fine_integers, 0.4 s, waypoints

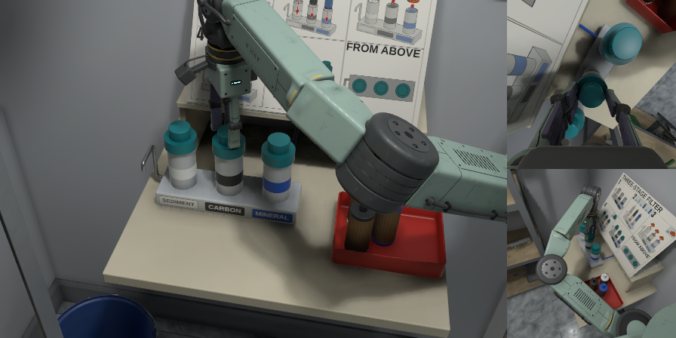R 745 39 172, 0 0 -100, -67 74 0, 47. Base. Camera 398 799 791, 28 -71 -65, -93 -38 1
74490,3908,17235,-11318,29301,-16,4727,0,0,0

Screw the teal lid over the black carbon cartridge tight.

74490,3908,17035,-22865,21524,-9,4729,-55,-4,1
